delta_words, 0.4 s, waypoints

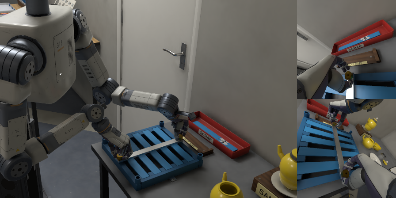R -75 843 1106, -1 100 2, 99 1 -11, 19, tips 13 29 124, 24 63 124, 6 64 125, -10 43 56, -22 42 51. L 179 841 1263, 1 100 -1, -54 0 -84, 31, tips 15 -24 124, 23 -70 125, 6 -69 125, -10 -40 66, -21 -39 59. Base. Camera 1663, 2 47 88, 100 -5 0

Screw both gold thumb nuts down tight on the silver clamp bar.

R right 1 up 1 away 1 tipnear 1 cw 28 open 4t500497500i500503500m500503500r500499500l501499500 L down 2 near 1 tipaway 1 ccw 28 tipleft 1 close 5t500502500i500507500m500507500r500500500l500500499 B500500500
